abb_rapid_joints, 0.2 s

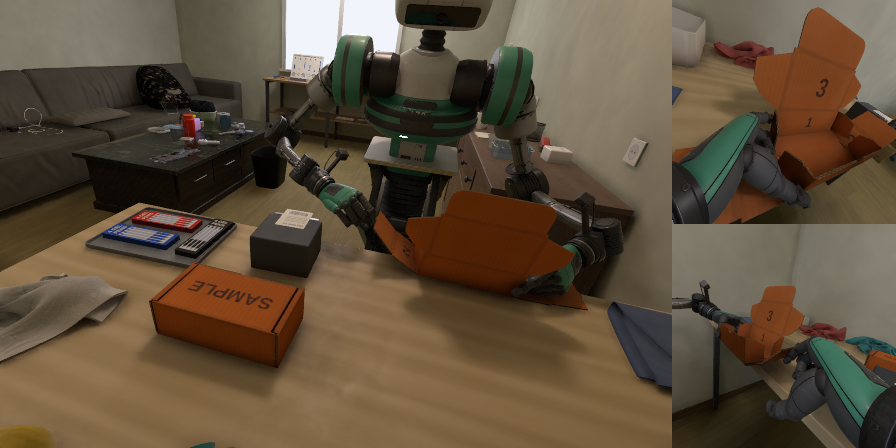R joints -2 46 -18 124 90 -31 -26, 392 -56 47, 4 69 -72, 72 48 50, 42, tips 15 8 124, 15 86 126, 6 43 74, -10 40 66, -21 39 60. L joints -3 24 20 103 90 -72 -4, 435 248 22, -6 -86 -51, -99 10 -4, 83, tips 19 14 122, 16 -122 115, 6 -44 74, -9 -40 66, -20 -39 58. Torso joints 212. Base. Camera 1093 17 412, -86 -19 -46, -26 96 8
T_ROB_R: MoveAbsJ [-2.2,45.7,-17.8,124.1,90.1,-31.5,-25.8], vmax, fine, tool0;
T_ROB_R: g_MoveTo 42.0;
T_ROB_R: Set_thumb [15.2,7.6,124.1];
T_ROB_R: Set_index [14.8,85.9,125.6];
T_ROB_R: Set_middle [6.1,43.3,74.2];
T_ROB_R: Set_ring [-9.8,40.3,66.0];
T_ROB_R: Set_little [-21.0,39.1,59.8];
T_ROB_L: MoveAbsJ [-2.9,23.8,20.2,102.6,89.9,-71.6,-4.4], vmax, fine, tool0;
T_ROB_L: g_MoveTo 82.6;
T_ROB_L: Set_thumb [18.6,14.4,122.2];
T_ROB_L: Set_index [15.8,-122.4,115.1];
T_ROB_L: Set_middle [6.1,-43.9,74.1];
T_ROB_L: Set_ring [-9.5,-39.8,65.6];
T_ROB_L: Set_little [-20.0,-38.5,58.4];
Set_torso [212.3];
Set_base [0.0,0.0,0.0];

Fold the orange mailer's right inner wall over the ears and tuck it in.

T_ROB_R: MoveAbsJ [3.1,43.2,-18.6,121.2,96.5,-37.5,-37.9], vmax, fine, tool0;
T_ROB_R: g_MoveTo 42.4;
T_ROB_R: Set_index [15.3,86.2,125.9];
T_ROB_R: Set_middle [6.1,43.4,73.7];
T_ROB_R: Set_ring [-9.9,40.2,65.4];
T_ROB_R: Set_little [-21.5,38.9,59.1];
T_ROB_L: MoveAbsJ [-2.5,23.0,19.5,100.4,90.7,-72.0,-4.5], vmax, fine, tool0;
T_ROB_L: g_MoveTo 67.5;
T_ROB_L: Set_thumb [19.2,9.1,124.8];
T_ROB_L: Set_index [16.6,-120.7,116.3];
T_ROB_L: Set_middle [6.3,-43.5,74.8];
T_ROB_L: Set_ring [-9.6,-40.1,66.1];
T_ROB_L: Set_little [-21.7,-38.5,59.0];
